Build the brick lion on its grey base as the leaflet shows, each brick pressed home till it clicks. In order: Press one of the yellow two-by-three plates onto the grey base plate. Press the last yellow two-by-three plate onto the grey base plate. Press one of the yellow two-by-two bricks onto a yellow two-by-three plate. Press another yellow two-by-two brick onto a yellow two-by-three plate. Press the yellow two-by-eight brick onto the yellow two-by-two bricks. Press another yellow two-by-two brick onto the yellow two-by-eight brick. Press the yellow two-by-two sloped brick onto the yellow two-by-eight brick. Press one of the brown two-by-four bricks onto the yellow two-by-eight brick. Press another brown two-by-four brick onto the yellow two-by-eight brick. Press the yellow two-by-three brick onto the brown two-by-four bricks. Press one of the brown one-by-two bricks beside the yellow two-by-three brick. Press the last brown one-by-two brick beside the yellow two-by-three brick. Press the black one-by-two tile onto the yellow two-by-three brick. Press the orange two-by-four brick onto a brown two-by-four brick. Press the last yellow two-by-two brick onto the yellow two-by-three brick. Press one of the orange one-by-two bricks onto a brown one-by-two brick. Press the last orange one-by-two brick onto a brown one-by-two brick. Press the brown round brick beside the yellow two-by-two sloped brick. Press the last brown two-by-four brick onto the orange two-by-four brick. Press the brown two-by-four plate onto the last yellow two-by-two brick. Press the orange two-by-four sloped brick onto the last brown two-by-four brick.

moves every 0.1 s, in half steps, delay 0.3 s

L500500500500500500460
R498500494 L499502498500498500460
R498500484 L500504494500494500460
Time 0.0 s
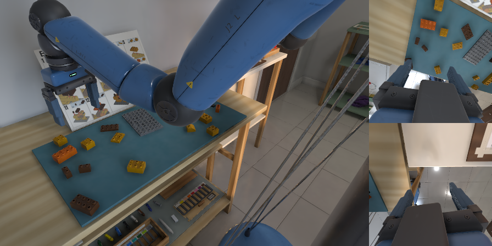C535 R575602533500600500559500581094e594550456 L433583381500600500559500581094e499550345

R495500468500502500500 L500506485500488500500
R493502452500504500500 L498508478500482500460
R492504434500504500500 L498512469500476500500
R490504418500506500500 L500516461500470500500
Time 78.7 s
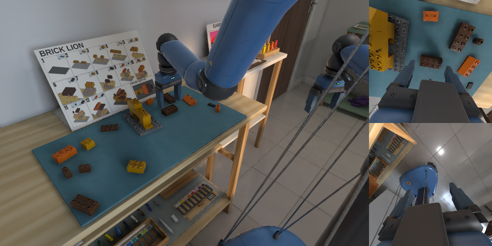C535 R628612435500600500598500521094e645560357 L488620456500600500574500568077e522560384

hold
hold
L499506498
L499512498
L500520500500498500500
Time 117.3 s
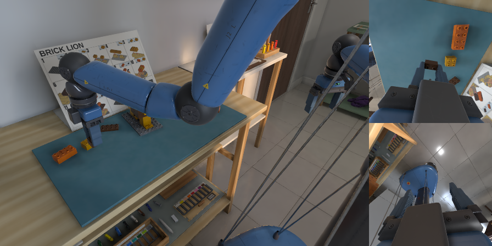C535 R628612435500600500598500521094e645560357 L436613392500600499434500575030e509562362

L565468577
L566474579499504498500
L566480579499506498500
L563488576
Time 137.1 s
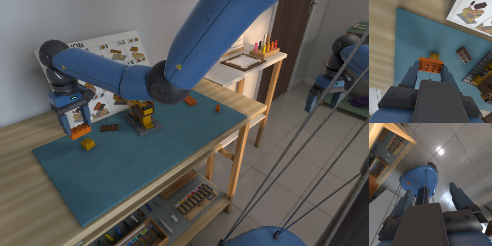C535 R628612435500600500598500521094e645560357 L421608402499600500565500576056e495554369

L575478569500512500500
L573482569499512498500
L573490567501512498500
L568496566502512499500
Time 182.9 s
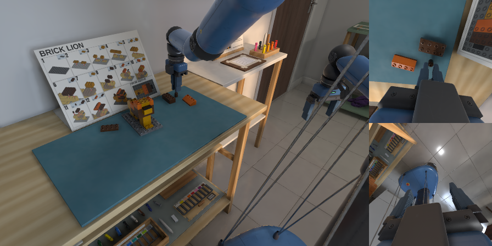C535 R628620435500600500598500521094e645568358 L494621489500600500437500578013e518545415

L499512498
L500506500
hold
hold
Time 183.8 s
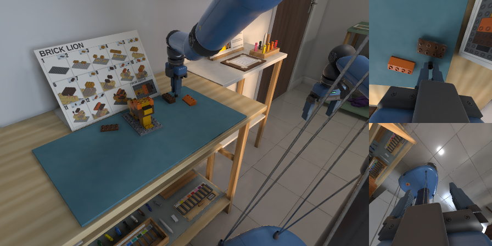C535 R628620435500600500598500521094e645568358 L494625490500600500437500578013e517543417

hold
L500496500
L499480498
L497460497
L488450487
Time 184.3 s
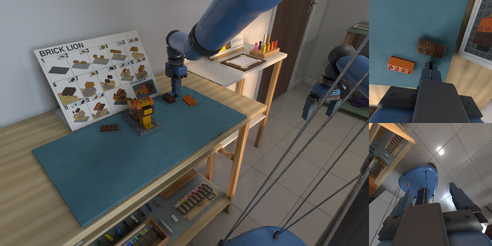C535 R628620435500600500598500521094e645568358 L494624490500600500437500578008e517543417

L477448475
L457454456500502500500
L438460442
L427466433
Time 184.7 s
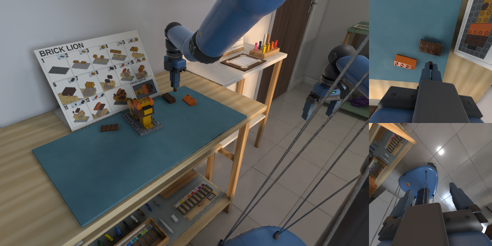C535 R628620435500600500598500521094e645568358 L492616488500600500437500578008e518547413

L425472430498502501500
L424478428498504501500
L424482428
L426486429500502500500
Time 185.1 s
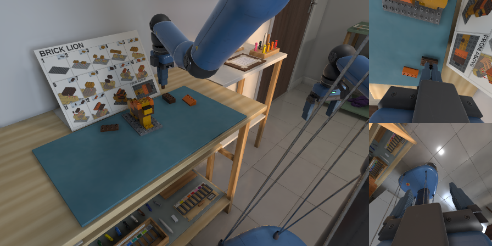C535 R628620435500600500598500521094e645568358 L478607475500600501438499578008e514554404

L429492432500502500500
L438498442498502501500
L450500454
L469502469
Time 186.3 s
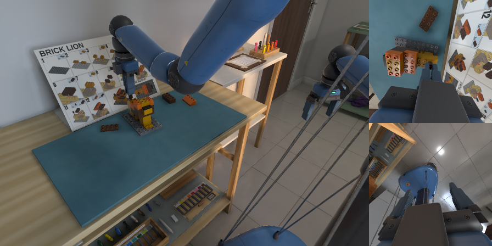C535 R628620435500600500598500521094e645568358 L452604449500600500440500580008e504559390

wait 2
L500502500
L500506500
L500506500
L500506500
L502506499
L502506499
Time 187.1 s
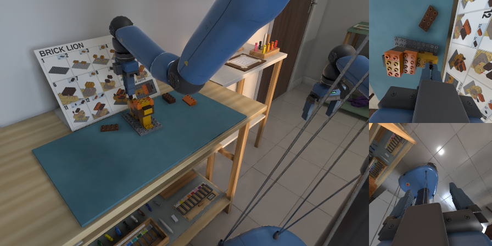C535 R628620435500600500598500521094e645568358 L452605449500600500440500580008e504559390

L500510500
L501516498499502498500
L501512498
hold
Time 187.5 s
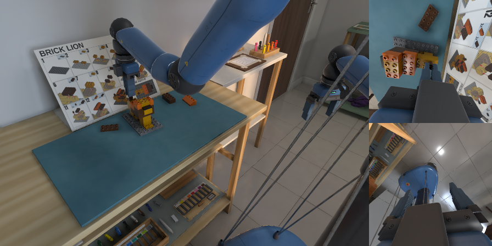C535 R628620435500600500598500521094e645568358 L452606449500600500440500580008e504559390

L500510500
hold
hold
L500506500
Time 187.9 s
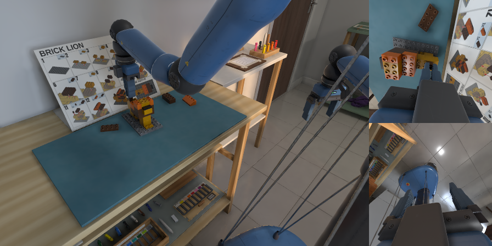C535 R628620435500600500598500521094e645568358 L452607449500600500441500581008e504559390

L500500500500500500510
hold
R500500500
hold
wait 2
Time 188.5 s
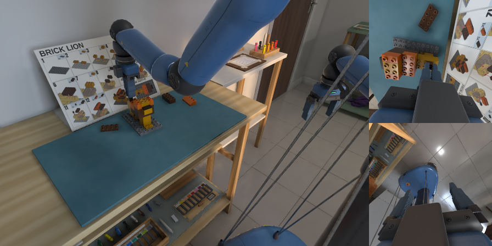C535 R628620435500600500598500521094e645568358 L452607449500600500441500581008e504559389

L500496500
L500488500
L502478501
L511476511
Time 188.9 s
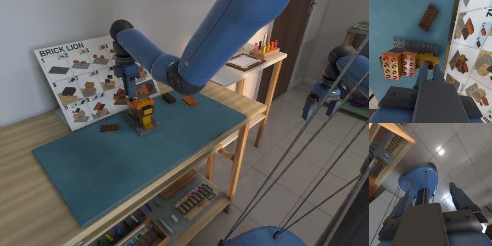C535 R628620435500600500598500521094e645568357 L452607449500600500441500581018e504559390

L525480522500500500540
L544492538500500500540
L558504552500500500540
L567518562500502500537
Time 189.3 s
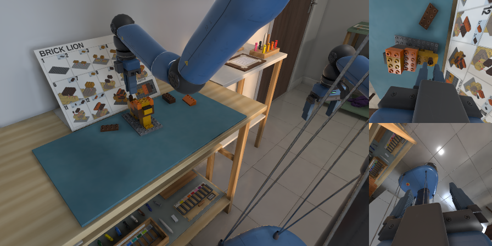C535 R628620435500600500598500521094e645568357 L453603451500600500441500581018e504559390

L570528566
L572536565
L570540564500502500500
L564542559
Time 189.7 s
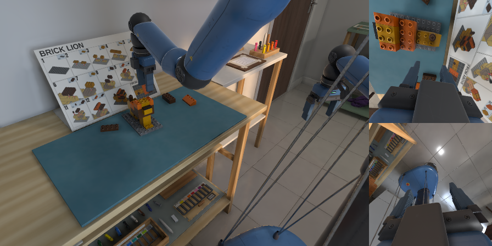C535 R628620435500600500598500521094e645568357 L467605463500600500442500581058e508558395

L555542549
L539538535
L522532521
L511522509
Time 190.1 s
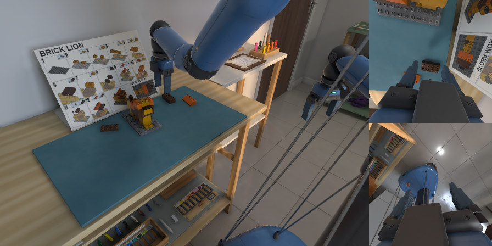C535 R628620435500600500598500521094e645568357 L481614477500600499442500582061e514554403

L503512503502502499500
hold
L499500498
L499500498
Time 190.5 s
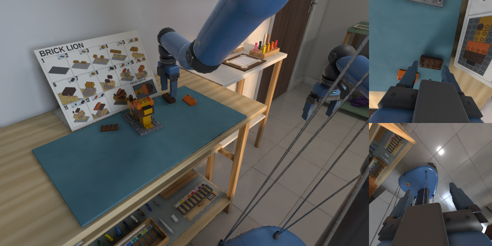C535 R628620435500600500598500521094e645568357 L486620481500600499442500582061e516552407

hold
L500500500
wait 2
L498502501
L499508502500498500500
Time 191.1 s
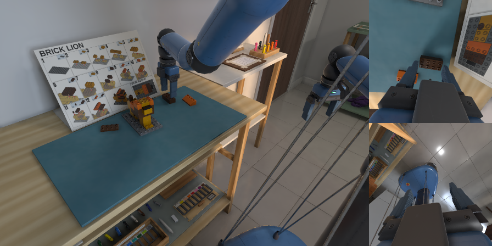C535 R628620435500600500598500521094e645568357 L486621481500600500443500582061e516552407

L499512502
L500514500
L500512500
L500508500
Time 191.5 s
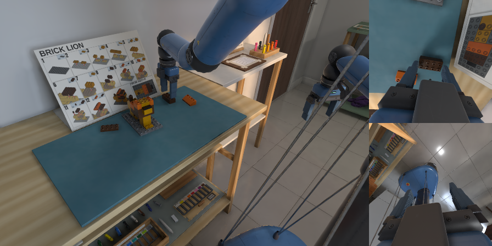C535 R628620435500600500598500521094e645568357 L486622481500600500442500582061e515551408

hold
hold
L500500500500500500460
L500500500500500500460
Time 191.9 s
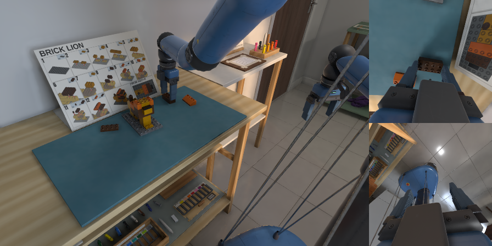C535 R628620435500600500598500521094e645568357 L486625481500600500442500582061e515551408

L500498500500500500460
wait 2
L499500498500500500490
L500500500500500500490
L500500500500500500490
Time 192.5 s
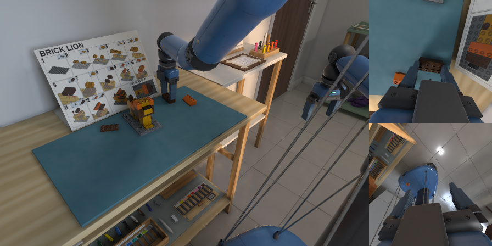C535 R628620435500600500598500521094e645568357 L486625481500600500442500582057e515551408

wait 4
R500494500 L500496500
R500482500e500482500 L500482500e500482500
R500466500e500464500 L500466500e500464500
R502458499e500458500 L500456500e500458500
R501458498e500460500 L501458498e500462500
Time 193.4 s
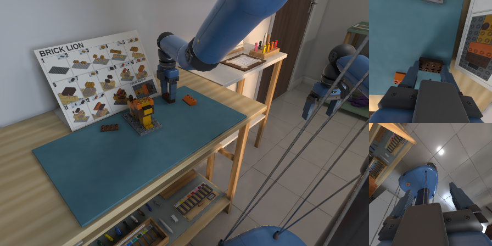C535 R628619435500600500598500521094e645568358 L486624481500600500442500582056e515551408

R500466500e500462500 L501466498e500460500
R500482500e500476500 L500480500e499474502
hold
hold
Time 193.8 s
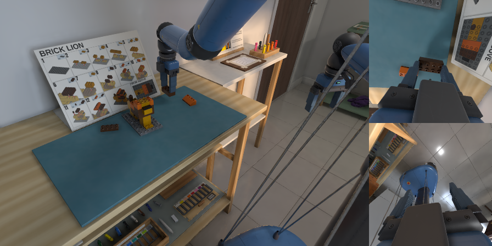C535 R628610435500600500598500521094e645560357 L486615481500600500442500582056e515543408

hold
hold
L499494496500502500500
L498490494500506500500
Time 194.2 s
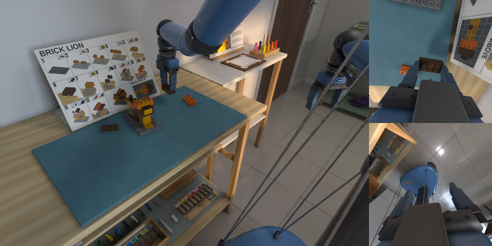C535 R628609435500600500598500521094e645557357 L486613481500600500442500582056e515539408

L492488488500514500500
L488486480500522500500
L484482471500530500500
L480480466500534500500
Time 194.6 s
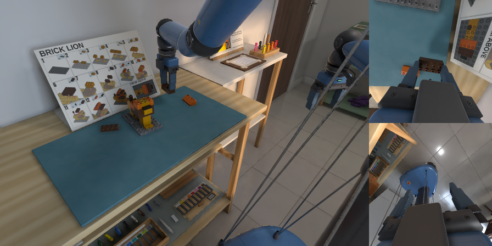C535 R628608435500600500598500521094e645557357 L485612481500600500444500583056e515540408

L480476464500536500500
L480474464500538500500
L480474464498538501500
L480474464498538501500
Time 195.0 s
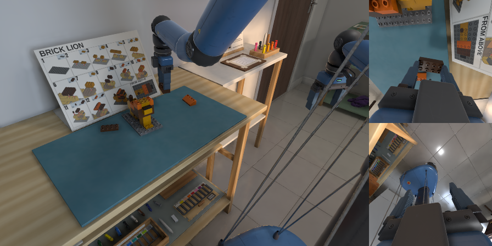C535 R628608435500600500598500521094e645557357 L482609475500600500463500593056e515545402

L478474467500538500500
L478476465500538500500
L480476464500538500500
L480478464498538501500
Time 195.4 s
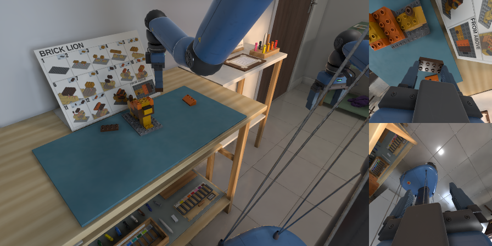C535 R628608435500600500598500521094e645557357 L477603467500600500492500600056e515548396

L480480464498538501500
L478480465500538500500
L480484466499536498500
L480488464498536499500
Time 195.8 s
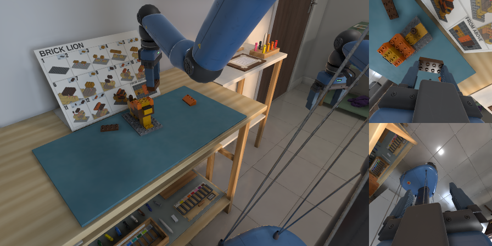C535 R628608435500600500598500521094e645557357 L472597458500600500525500597056e514551391

L478490465500538500500
L478494465500538500500
L480500466500538500500
L483502467500536500500
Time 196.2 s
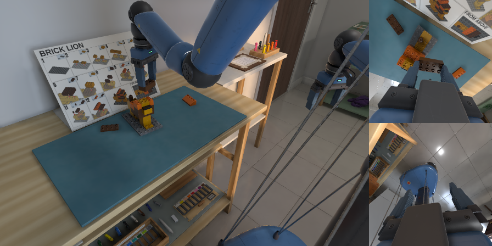C535 R628608435500600500598500521094e645557357 L467594450500600500552500586056e513552387

L483506469500530500500
L487508477499524502500
L492510486499516502500
L496508493500510500500
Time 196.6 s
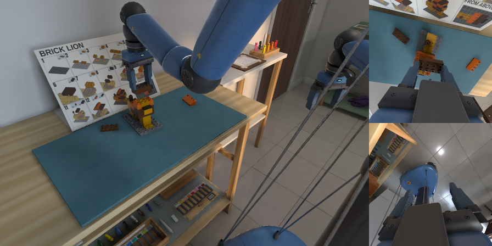C535 R628608435500600500598500521094e645557357 L463594443501600500573499568056e512554383

L497506497
hold
L500502500
hold
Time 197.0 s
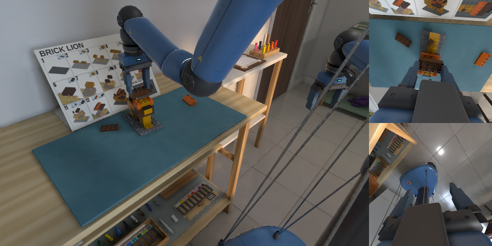C535 R628608435500600500598500521094e645557357 L461596440500600500581500559056e512555381

hold
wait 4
L501504498
L501508498
L501512498
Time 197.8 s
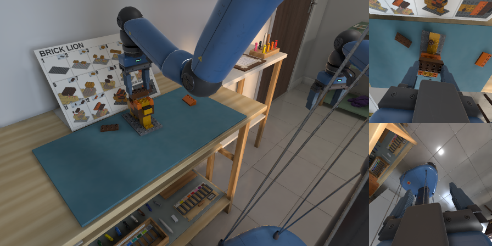C535 R628608435500600500598500521094e645557357 L461596440500600500581500559056e512555381

L499514498
L501514498
L503512497
L502508499
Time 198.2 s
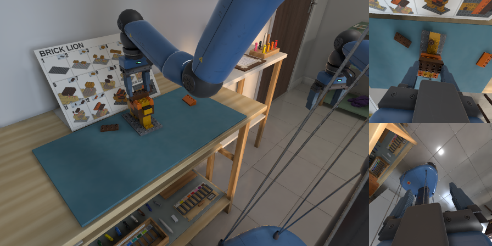C535 R628608435500600500598500521094e645557357 L461598439500600500581500559056e513555380

L500504500
L500504500
L500506500
L500510500
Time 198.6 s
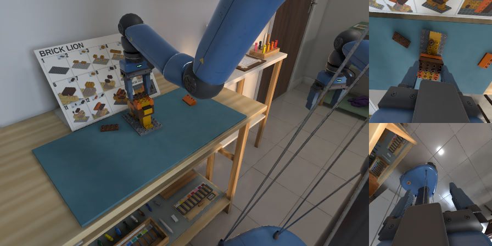C535 R628608435500600500598500521094e645557357 L462601439500600500581500559056e513556379

L501516498
L501522498499500498500
L501530496497500497500
L503538495
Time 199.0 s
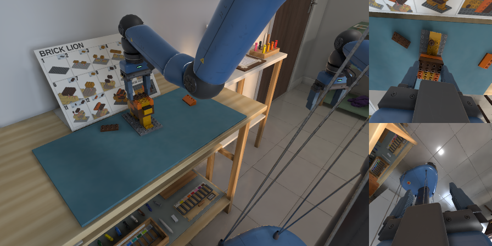C535 R629608435500600500598500521094e645557357 L462601439500600500580500559056e513556379

L502538493
L502538493495500497500
hold
hold
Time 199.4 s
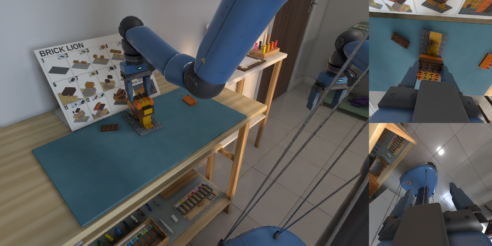C535 R629608435500600500598500521094e645556357 L462602439500600500581500559057e513556379

L501520498497500497500
L500504500499500498510
L500500500499500498509
hold
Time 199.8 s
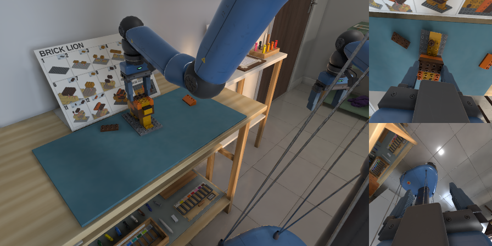C535 R629609435500600500598500521094e645557357 L462602439500600500581500559056e513556380

hold
L502496499
L500486500
L498478499
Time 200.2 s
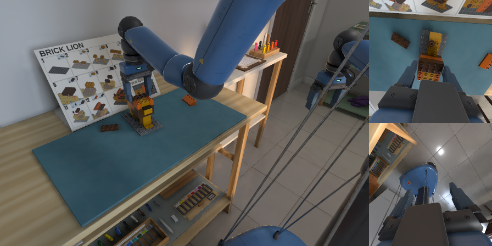C535 R628608435501600500598499521094e645557357 L461603439500600500581500559066e513556379

L486476494501506502500
L472480487500512500496
L451486480500522500500
L434494473500530500500
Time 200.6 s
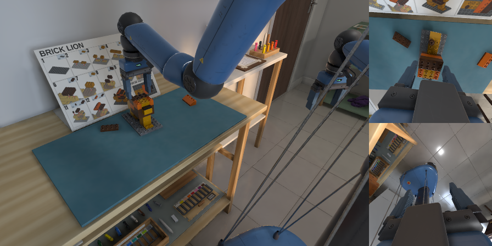C535 R628608435500600500598500521094e645557357 L461599439500600500581500559065e513556379

L424506467500534500500
L423518467500534500500
L432528471500530500500
L446538478501524502500
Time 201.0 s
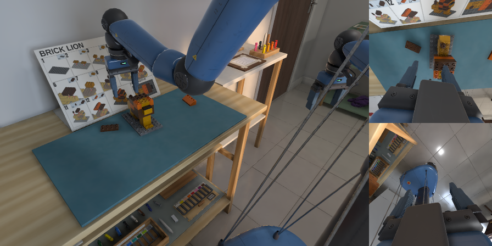C535 R628608435500600500598500521094e645557357 L449597434500600500590500543061e508554380

L467546486501516502500
L483550492499510502500
L493552496
L498550499500500500500
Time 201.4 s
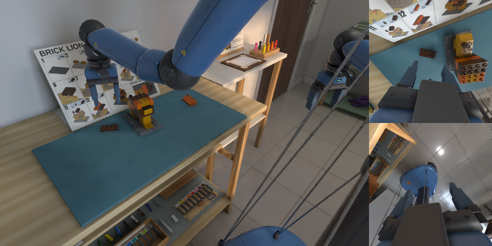C535 R628608435500600500598500521094e645557357 L435604428500600500597499523061e500550380

L500546500
L500538500
L500526500
L502514499
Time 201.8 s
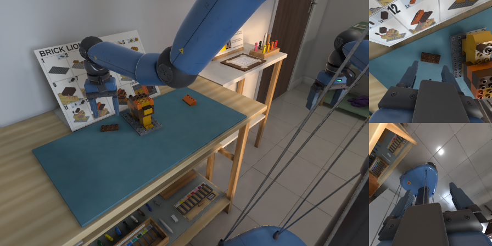C535 R628608435500600500598500521094e645557357 L434614427500600500598500520061e498549380

L502506501
hold
hold
hold
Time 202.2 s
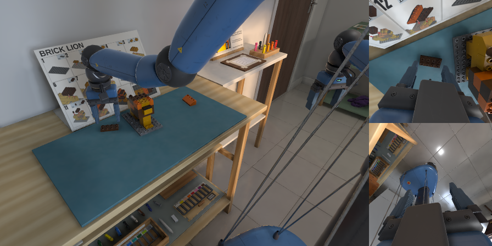C535 R628608435500600500598500521094e645557357 L434621427500600500598500520061e497549380

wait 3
L499506498
L499514498
L498524499
L498530499
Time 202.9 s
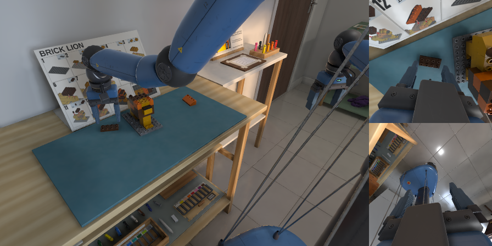C535 R628608435500600500598500521094e645557357 L434621427500600500598500520061e497549380

L500522500
L500512500
hold
hold
